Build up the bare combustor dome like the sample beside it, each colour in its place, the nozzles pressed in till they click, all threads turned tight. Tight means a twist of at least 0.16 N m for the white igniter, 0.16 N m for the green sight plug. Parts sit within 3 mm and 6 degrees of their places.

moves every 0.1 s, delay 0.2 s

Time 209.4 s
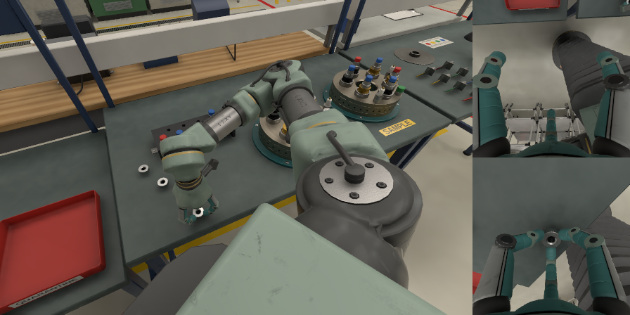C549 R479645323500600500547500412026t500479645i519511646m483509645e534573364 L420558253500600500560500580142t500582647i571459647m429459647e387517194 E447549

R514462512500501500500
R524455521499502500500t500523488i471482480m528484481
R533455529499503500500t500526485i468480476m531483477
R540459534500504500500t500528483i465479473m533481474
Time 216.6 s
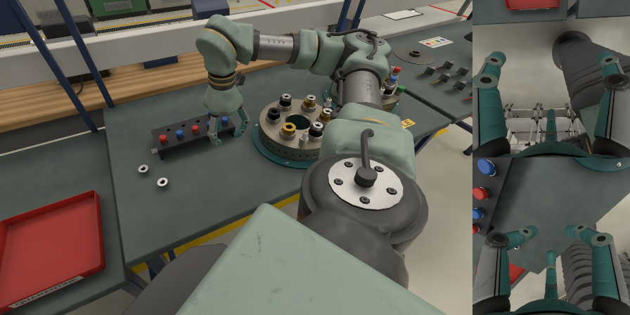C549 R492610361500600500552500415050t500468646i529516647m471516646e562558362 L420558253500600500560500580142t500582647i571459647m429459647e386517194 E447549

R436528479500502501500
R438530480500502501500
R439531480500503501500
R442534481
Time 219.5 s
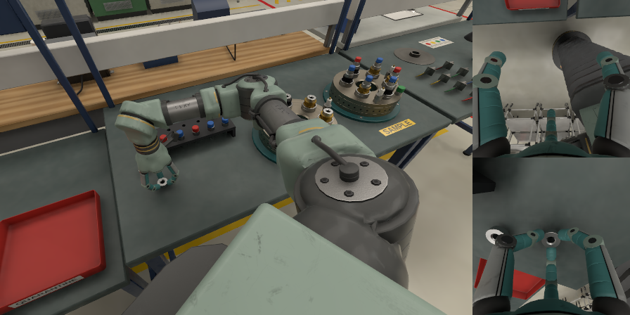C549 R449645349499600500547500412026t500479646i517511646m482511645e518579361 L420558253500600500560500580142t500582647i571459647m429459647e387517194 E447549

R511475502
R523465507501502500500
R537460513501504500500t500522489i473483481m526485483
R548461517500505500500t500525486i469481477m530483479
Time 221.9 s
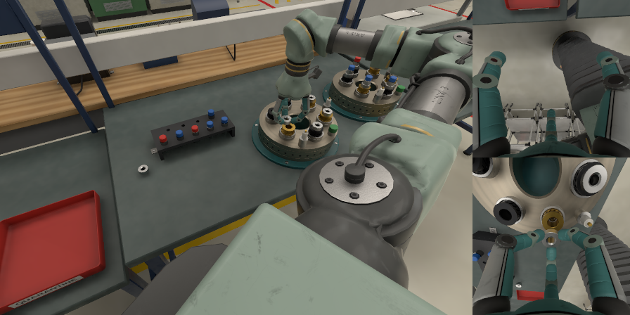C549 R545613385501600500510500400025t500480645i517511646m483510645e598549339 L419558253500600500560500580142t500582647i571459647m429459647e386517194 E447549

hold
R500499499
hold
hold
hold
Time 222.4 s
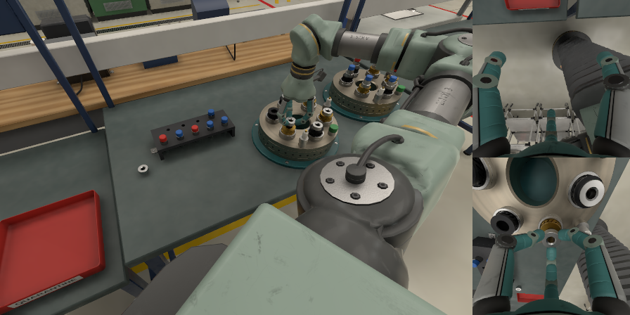C549 R547615386500600501509501400025t500480645i517511646m483510645e599549339 L419557253500600500560500580142t500582647i571459647m429459647e386517194 E447549

hold
R500499499i466477471
R499501499
R499502498
R499503498
R500503498500497500500
R500503499500493500500
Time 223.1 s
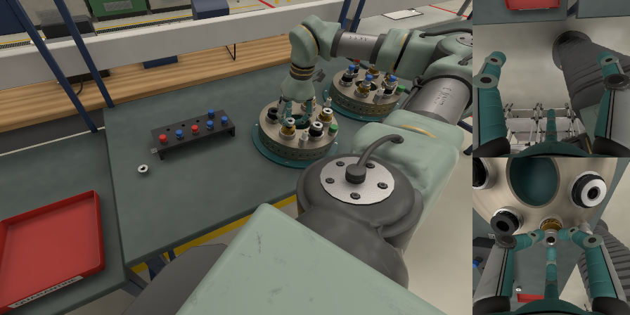C549 R547616386500600501509500400025t500480645i518510646m483511645e599550339 L419557253500600500560500580142t500582647i571459647m429459647e386517194 E447549

R501504499500487500500
R500504498500483500500
R501505498500479500500
R501507498499478500500i464479471
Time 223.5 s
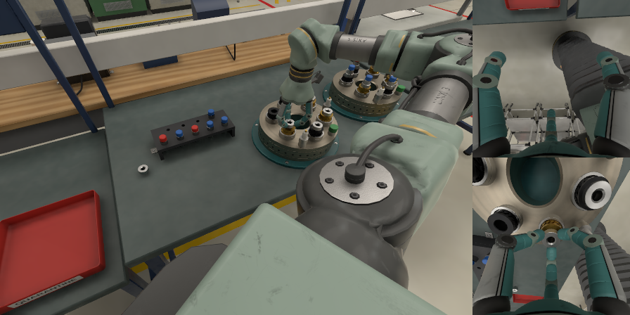C549 R546617386500600501518500402025t500480645i518509646m483510645e599549339 L419557253500600500560500580142t500582647i571459647m429459647e386517194 E447549

R501508499499479500500
R501508499499482500500
R501508499
R501507499500494500500
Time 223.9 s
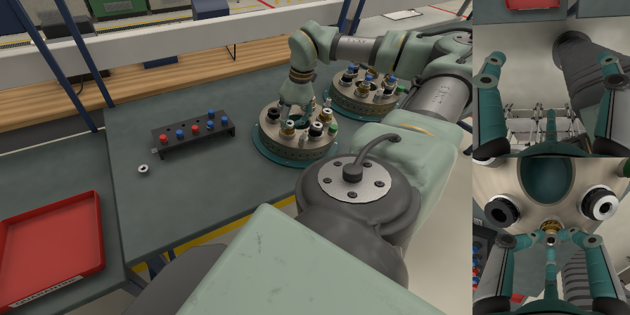C549 R547618387500600500540500409025t500480645i517510645m482510645e599549340 L419558253500600500560500580142t500582647i571459647m429459647e386517195 E447549

Ri466479473
hold
hold
R500503499t500515493i480489489m519489489
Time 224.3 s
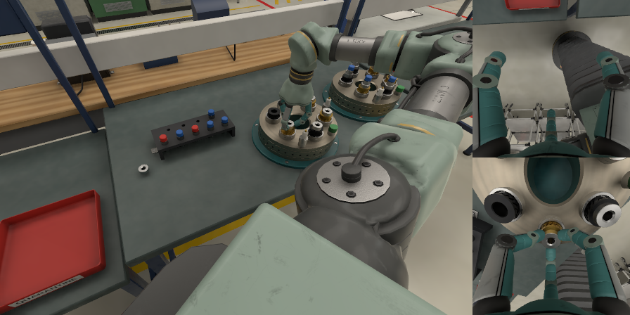C549 R547618387500600501547501412025t500480645i517510645m482510645e599549340 L419558254500600500560500580142t500582647i571459647m429459647e386517195 E447549

R500500499t500499500i499500500m501500500
R499499499t500498500i501500500m499500500
R499498499t500498500i502500500m499501500
R499491498t500497500i503501500m498501500
R497480497t500492500i508504500m494504500e499501501
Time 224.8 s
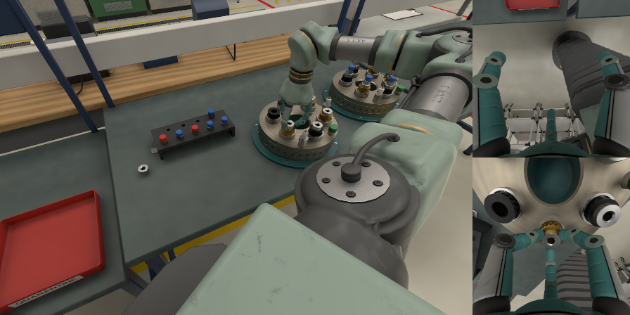C549 R546618386500600500547500412030t500478645i519512646m479511646e598549340 L419557253500600500560500580142t500582647i571459647m429459647e386517194 E447549

R488467495500500500500t500492501i510505500m492505500e495502505
R476459493t500493501i507504501m494504501
R460461490
R448469488i501500500
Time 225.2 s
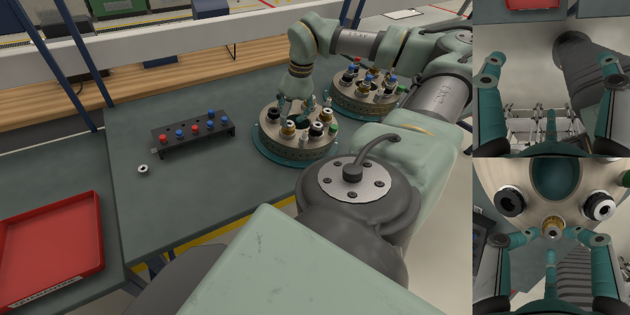C549 R543610386500600500547500412047t500469646i528516646m473515646e597549340 L419557253500600500560500580142t500582647i571459647m429459647e386517194 E447549

R439479486t500499500m500501500
R434487485
R433493484
R432498484
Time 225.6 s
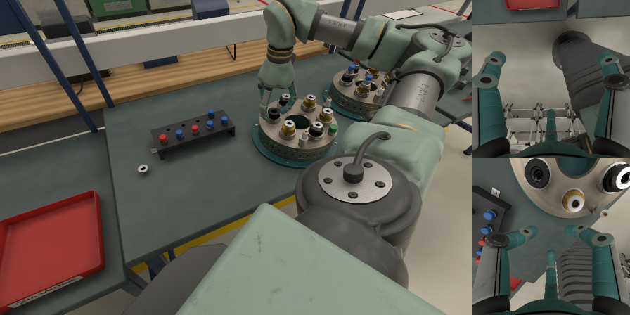C549 R525602382500600500547500412050t500468646i529516646m472516647e587552349 L419558253500600500560500580142t500582647i571459647m429459647e386517194 E447549

R433502484e443514530
R433505484
R433508484
R433510484
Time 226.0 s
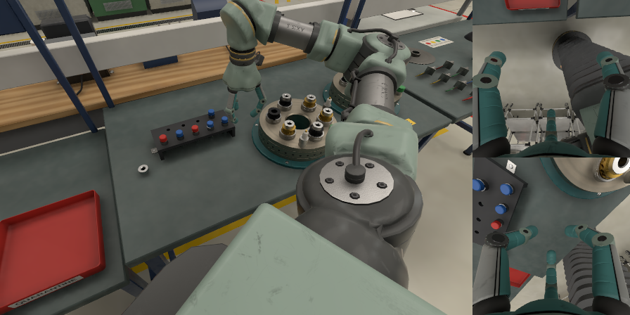C549 R503603377500600500547500412050t500467646i529516646m472516647e569557359 L420558253500600500560500580142t500582647i571459647m429459647e386517194 E447549

R434513484
R434514484
R435516484
R435518485
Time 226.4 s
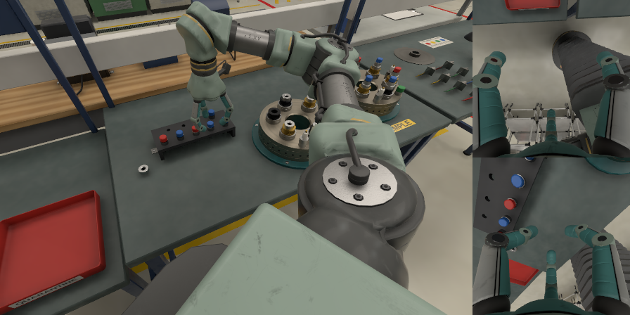C549 R481607372501600500547499412050t500467646i529516646m472516647e549562364 L420558253500600500560500580142t500582647i571459647m429459647e386517194 E447549

R436520485500499500500
R437523485
R438526485
R440528485
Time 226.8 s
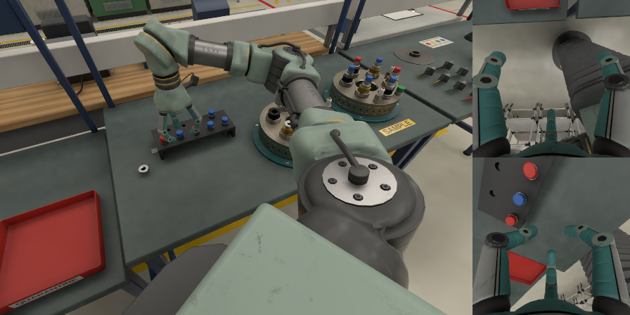C549 R460614368501600499548499412050t500467646i529516646m472516647e529567365 L420558253500600500560500580142t500582647i571459647m429459647e387517194 E447549

R442532486
R446535487
R454538488e454518482
R465538491
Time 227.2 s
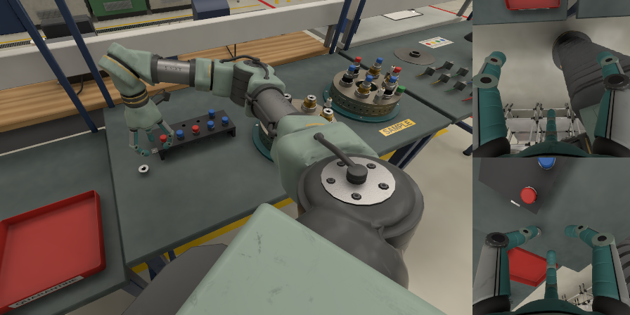C549 R440625364501600499548499412050t500467646i529516646m472516647e510573361 L420558253500600500560500580142t500582647i571459647m429459647e387517194 E447549

R478533494
R488525496
R496515498
R499506499
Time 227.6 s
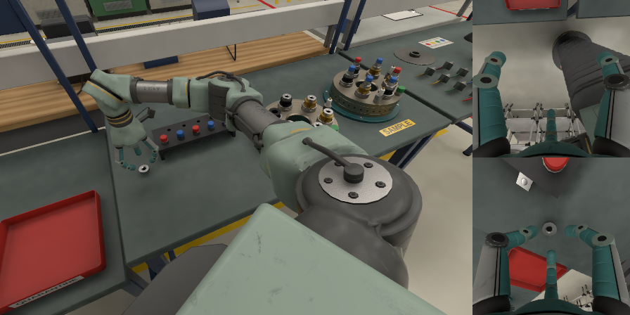C549 R431637362501600499548499412050t500467646i529516646m472516647e501578356 L420558253500600500560500580142t500582647i571459647m429459647e387517194 E447549

R500501499
hold
hold
hold
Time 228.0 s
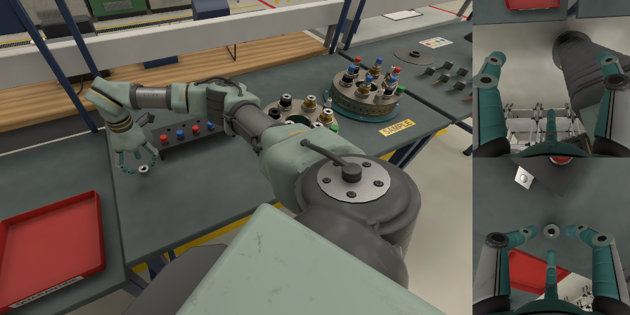C549 R430639361501600499548499412050t500467646i529516646m472516647e501579356 L420558253500600500560500580142t500582647i571459647m429459647e387517194 E447549

R502505499t500504500i496498500m504497500
R502511499
R502515499t500504500m504497500
R501514499t500504500i496498500m504498500
R501510499t500504500i496498500m504498500
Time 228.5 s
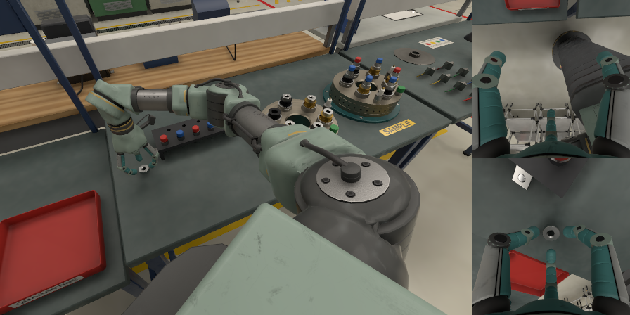C549 R431642361501600499548499412042t500471646i525515646m475514647e501581356 L420558253500600500560500580142t500582647i571459647m429459647e387517194 E447549

R501506499t500504500m504498500
R501502499501500501500t500504500i496498500m504498500
R501500499t500504500i496498500m504498500
Rt500504500m504498500
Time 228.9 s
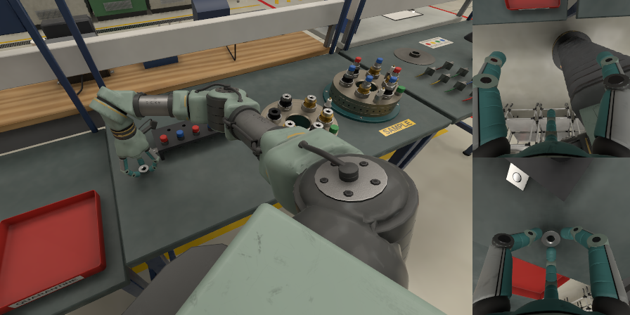C549 R431645361500600500548499412033t500476646i521512646m480512647e501583355 L420558253500600500560500580142t500582647i571459647m429459647e387517194 E447549

Rt500499500i501500500m501500500
Rt500511495i486492493m515491492
Rt500522488i472484482m528484481
Rt500530482i464479472m535479471
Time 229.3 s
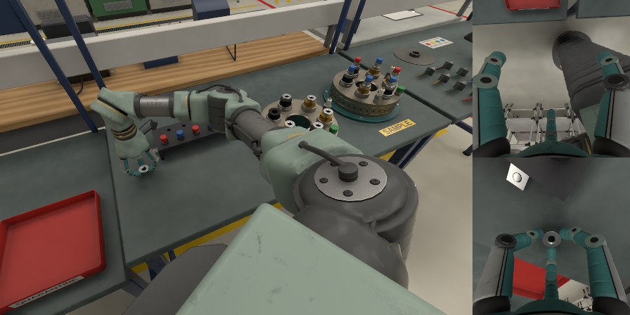C549 R431645361500600500548500412028t500478646i520511646m482511647e501583355 L420558253500600500560500580142t500582647i571459647m429459647e387517194 E447549

Ri465480473
R501493499m534480473
R502485500t500528484i466481474
R509473503
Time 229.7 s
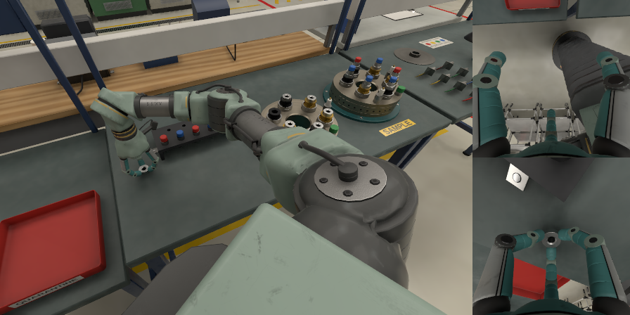C549 R431645361500600500548500412025t500480645i518510645m483510645e501583355 L420558253500600500560500580142t500582647i571459647m429459647e387517194 E447549

R521462507500499500500
R534456512500497500500
R546456517500495500500
R553461520500494500500
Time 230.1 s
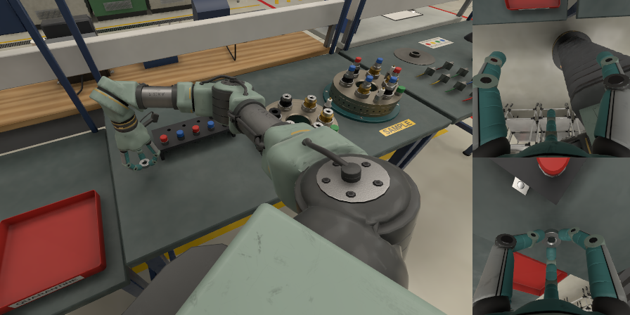C549 R436635364500600500549500413025t500480645i518511645m483510645e507577359 L420558253500600500560500580142t500582647i571459647m429459647e387517194 E447549

R558466522499493500500
R560470523499493500500
R561473524499493499500
R562476524500493499500
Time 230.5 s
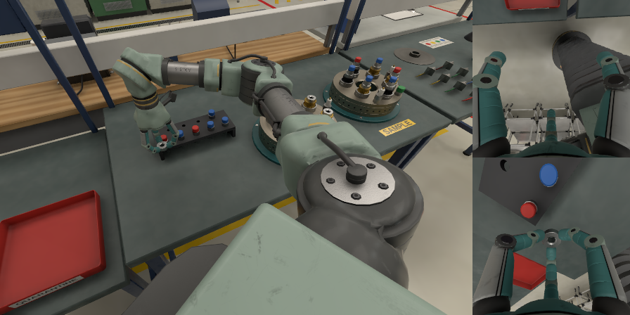C549 R453623371499600500555500417025t500480645i518511645m483510645e524569364 L420558253500600500560500580142t500582647i571459647m429459647e387517194 E447549

R563478524500493499500
R563480524500493500500
R563481524500493500500
R564483524500493500500
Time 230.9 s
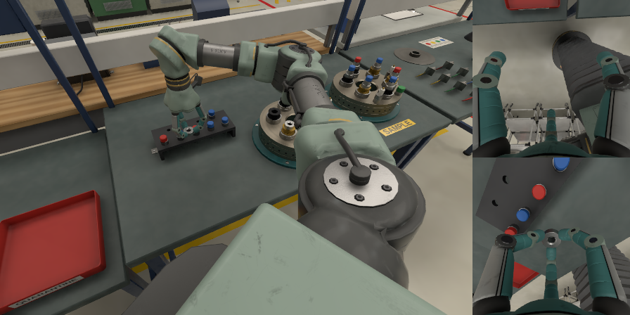C549 R474616379500600500562500421025t500480645i518511645m483510645e543563365 L420558253500600500560500580142t500582647i571459647m429459647e387517194 E447549

R564485524500494500500
R564486525500494500500
R564488525500493499500
R565490525500493499500
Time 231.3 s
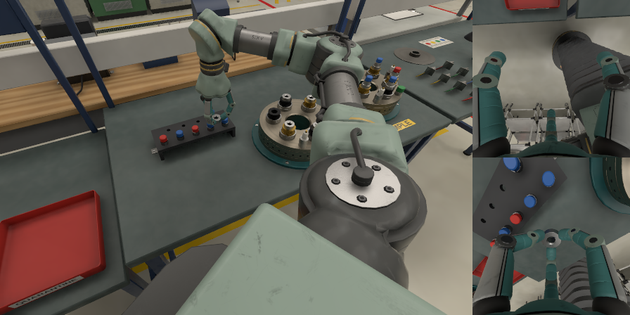C549 R494612388499600500567500426025t500480645i518511645m483510645e560559362 L420558253500600500560500580142t500582647i571459647m429459647e386517194 E447549

R565492524500493499500
R565494525501493500500
R565496525501493500500
R562501523501494500500
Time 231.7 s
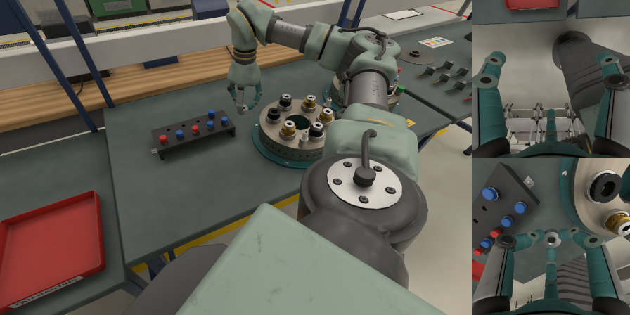C549 R515609397500600499573500432025t500480645i518511645m483510645e574556357 L420558253500600500560500580142t500582647i571459647m429459647e386517194 E447549

R555507520500495499500
R543512516
R527515510
R514513504
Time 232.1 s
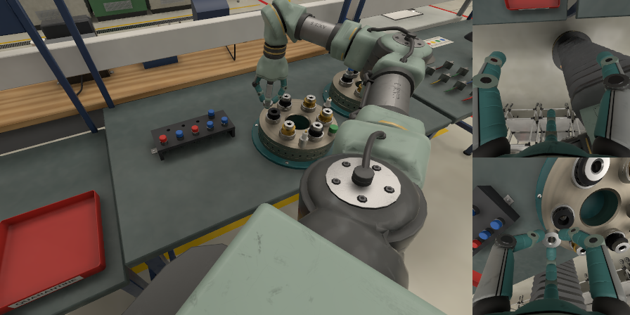C549 R534611404500600500577500437025t500480645i518511645m483510645e582555353 L419558253500600500560500580142t500582647i571459647m429459647e386517194 E447549

R505508500
hold
hold
hold
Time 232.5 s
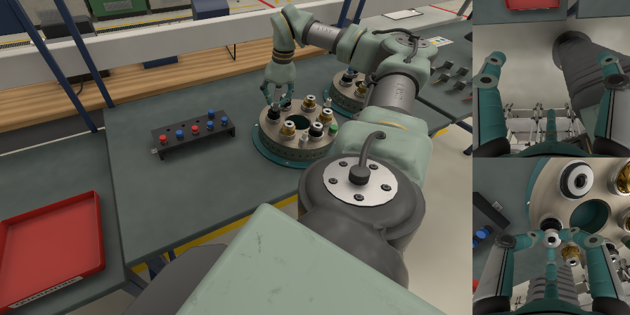C549 R537615406501600500577499437025t500480645i518511645m483510645e583555352 L419558253500600500560500580142t500582647i571459647m429459647e386517194 E447549

R501498499
hold
R500499499500499501500
R499500498t500527484i465481473
R499501498
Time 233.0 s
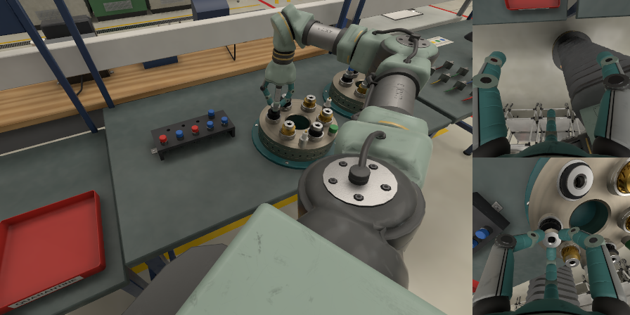C549 R537615406500600500578499437025t500480645i518511645m483510645e583555352 L419558253500600500560500580142t500582647i571459647m429459647e386517194 E447549

R499502498
R500502498501502500500
R500503498501505500500
R500503498500510500500
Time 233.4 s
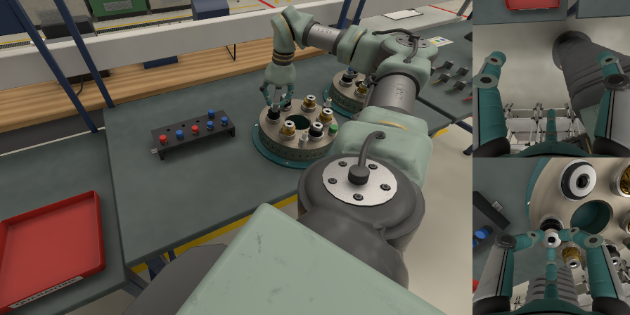C549 R537616406500600500578500437025t500480645i518511645m483510645e583555352 L419558253500600500560500580142t500582647i571459647m429459647e386517194 E447549

R500504498500515500500
R500504499500519500500
R501505499501522500500
R501507499500522500500
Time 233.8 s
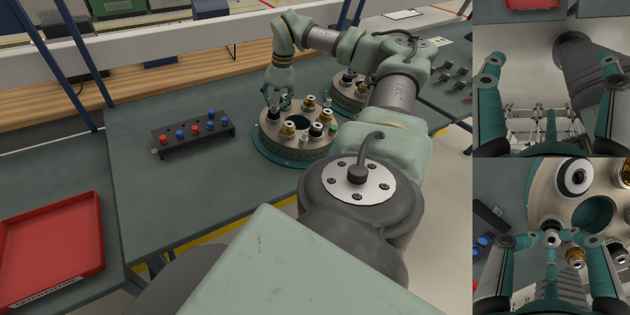C549 R537618406500600500568500427025t500480645i518511645m483510645e583555352 L419558253500600500560500580142t500582647i571459647m429459647e386517194 E447549

R501507499500520500500
R501505499500515500500
hold
hold
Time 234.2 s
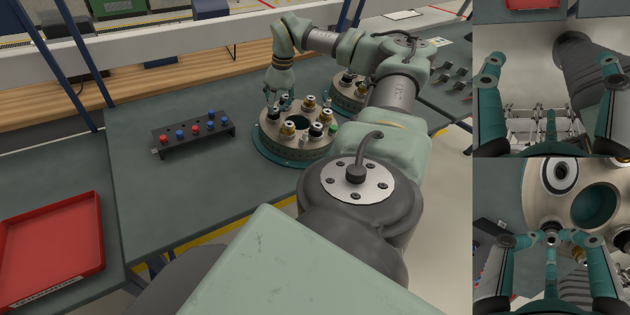C549 R537619406500600501550501413025t500480645i518510645m483510645e583555352 L420558253500600500560500580142t500582647i571459647m429459647e386517194 E447549

R501505499500501500500
hold
hold
R501502499t500521490i472486482m527484482
R500500499t500507497i489495495m510494495
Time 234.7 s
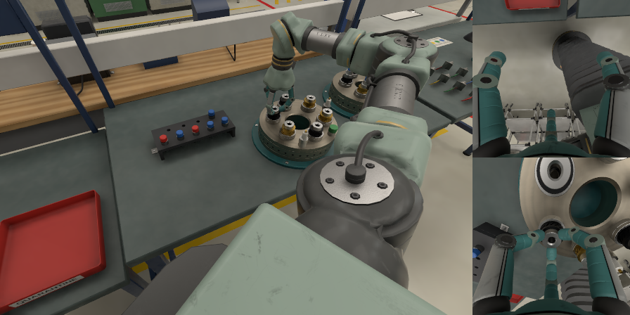C549 R537619407499600501547501412025t500480645i519510645m483510645e583555353 L420558253500600500560500580142t500582647i571459647m429459647e386517195 E447549

R500499499t500499500i500500501m499500500
R500498499t500498500i501501500m498501500
R500491499t500497500i502501500m498501500
R498480498t500497500i503501500m498501500
R490464497500500500500
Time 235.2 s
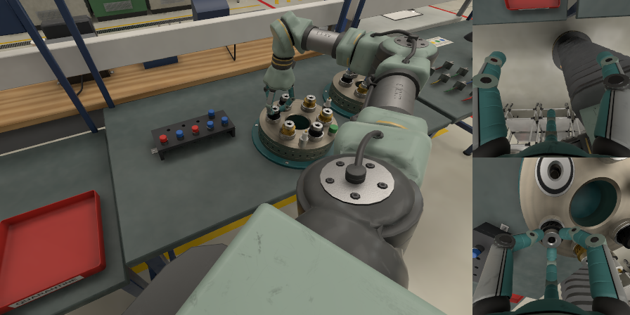C549 R537619406500600500547501412030t500478645i521511646m481512646e583555352 L420558253500600500560500580142t500582647i571459647m429459647e386517194 E447549

R480453494i502501500m497502500
R463454492500501500500t500498501i502502501m496502501
R448463489t500497501
R437478488t500497501
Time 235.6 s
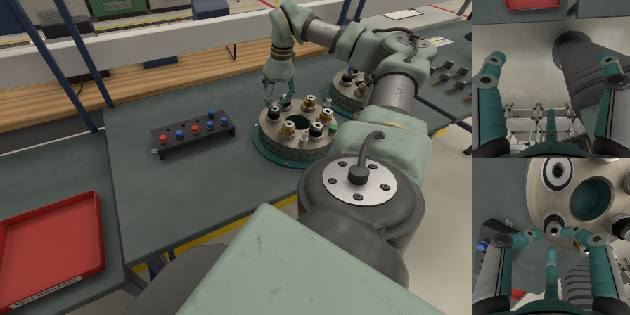C549 R533608405500600500547501412035t500475645i523512646m478513646e580555354 L419558253500600500560500580142t500582647i571459647m429459647e386517194 E447549

R431491487500501500500i501501500m498500500
R430502487500502500500t500498501
R430510486m499500500
R432516486t500499500
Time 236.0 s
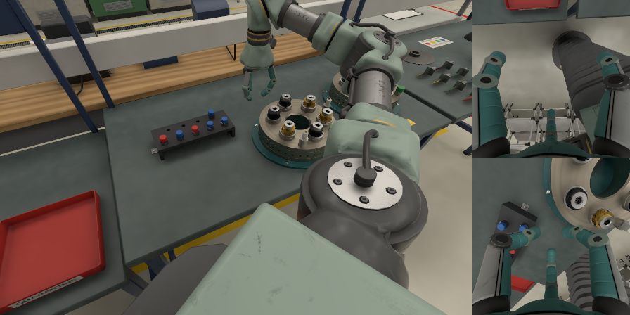C549 R513602402500600500546500411041t500472646i525514647m476514646e566556360 L419558253500600500560500580142t500582647i571459647m429459647e386517194 E447549

R433521486500501500500
R435527487500501500500
R438531488500502500500
R446535489
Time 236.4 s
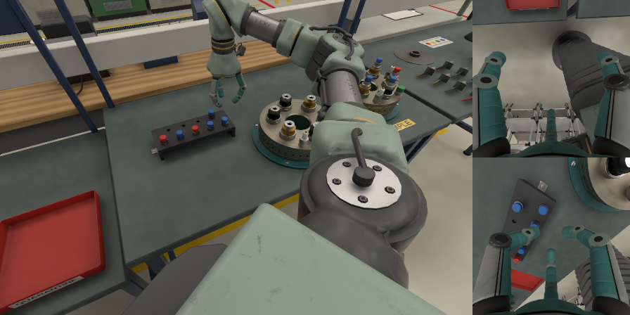C549 R491607398500600500544500410042t500471647i525514647m475514646e549561365 L420558253500600500560500580142t500582647i571459647m429459647e386517194 E447549

R455535490
R470531493
R482525495
R492515497
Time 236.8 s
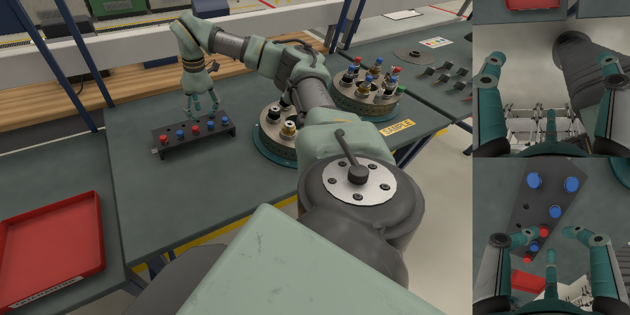C549 R473619395501600500543500410042t500471646i525514647m475514646e536567365 L420558253500600500560500580142t500582647i571459647m429459647e387517194 E447549

hold
hold
R501499498500500500500
hold
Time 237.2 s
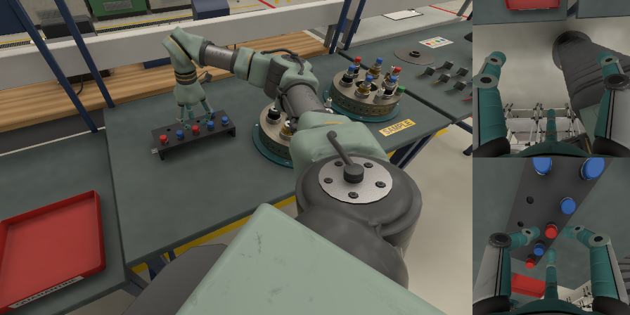C549 R470624394500600500543500410042t500471646i525514647m475514646e534570365 L420558253500600500560500580142t500582647i571459647m429459647e387517194 E447549

hold
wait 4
R500504498t500505500i496498500m504498500
R500511498
R500515498t500505500i496498500m504498500
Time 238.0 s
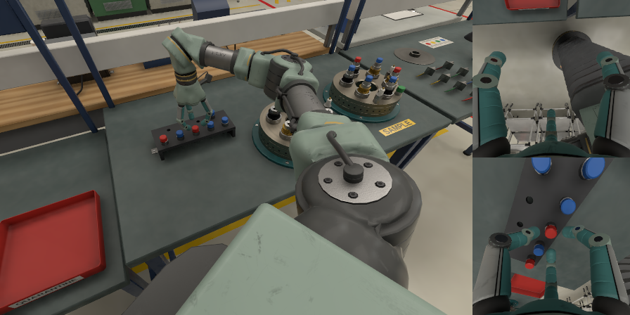C549 R470625394500600500543500410041t500472646i524514647m475514647e534570365 L420558253500600500560500580142t500582647i571459647m429459647e387517194 E447549

R500514498t500505500i496498500m504498500
R500510499t500505500i496498500m504498500
R500506498t500505500i496498500m504498500
Rt500505500i496498500m504498500
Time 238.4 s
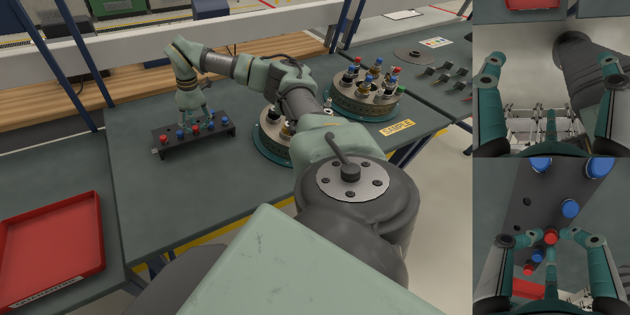C549 R470630394500600500543500410029t500479646i520511647m480511647e534572364 L420558253500600500560500580142t500582647i571459647m429459647e387517194 E447549

Rt500505500i496498500m504497500
Rt500499500i496497500m504497500
Ri498499500m502499500
Rt500513494i485491492m515492492
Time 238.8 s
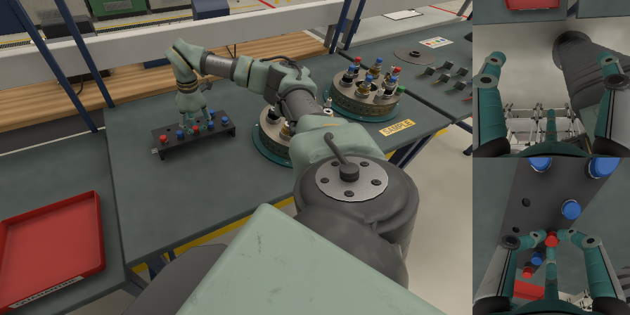C549 R470631394500600500543500410021t500482647i516509647m484509647e534573364 L420558253500600500560500580142t500582647i571459647m429459647e387517194 E447549

Rt500526486i471484479m529484479
Rt500533479i463479466m537479466
hold
R501494498t500530480
R501486498i464479468
